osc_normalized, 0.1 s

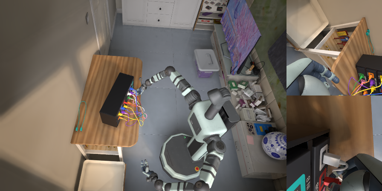R 478 -567 53, 97 20 -16, -15 -9 -98, 0, tips 6 39 100, 13 56 106, 6 38 53, -8 36 47. L 556 134 187, -1 -98 18, -50 16 85, 15, tips 12 -20 105, 13 -59 106, 6 -37 62, -8 -34 55. Base. Camera 734 476 1658, -18 -52 -83, -97 25 5

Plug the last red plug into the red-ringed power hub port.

[0.003, 0.006, -0.004, 0.000, 0.000, 0.000, 1.00, 0.000, 0.000, 0.000, 0.000, 0.000, 0.000, 0.000, 0.000, 0.000, 0.000, 0.000, 0.000, 0.000, 0.000, 0.000, 0.000, 0.000, 0.000, 0.62, 0.000, 0.000, 0.000, 0.000, 0.000, 0.000, 0.000, 0.000, 0.000, 0.000, 0.000, 0.000, 0.000, 0.000, 0.000]
